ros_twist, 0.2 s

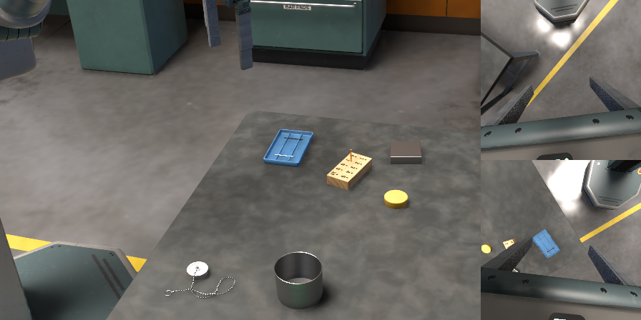R 443 -476 247, 0 0 -100, 0 100 0, 128. L 631 -98 245, 0 0 -100, 0 100 0, 128. Camera -172 -1751 887, 37 76 -54, 87 -48 -9

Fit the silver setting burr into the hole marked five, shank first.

right_twist: {linear: {x: 0.001, y: -0.001, z: -0.099}, angular: {x: 0.00, y: 0.00, z: 0.00}}
right_gripper: {position: 0.128}
left_twist: {linear: {x: 0.002, y: -0.003, z: -0.098}, angular: {x: 0.00, y: 0.00, z: 0.00}}
left_gripper: {position: 0.128}
